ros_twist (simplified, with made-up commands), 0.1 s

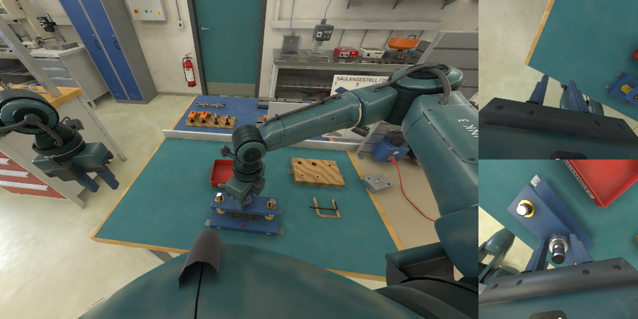R 351 -74 108, 0 0 -100, 71 -71 0, 45. L 411 289 182, 1 0 -100, 0 -100 0, 38. Base. Head -10 45. Camera 109 -14 521, 70 -12 -71, -17 -99 0

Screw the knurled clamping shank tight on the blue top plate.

right_twist: {linear: {x: 0.000, y: 0.000, z: 0.000}, angular: {x: 0.02, y: 0.01, z: 1.92}}
right_gripper: {position: 0.045}
left_twist: {linear: {x: 0.000, y: 0.000, z: 0.000}, angular: {x: 0.00, y: 0.00, z: 0.00}}
left_gripper: {position: 0.038}
cmd_vel: {linear: {x: 0.000, y: 0.000}, angular: {z: 0.00}}
head: {pan: 0.00, tilt: 0.00}
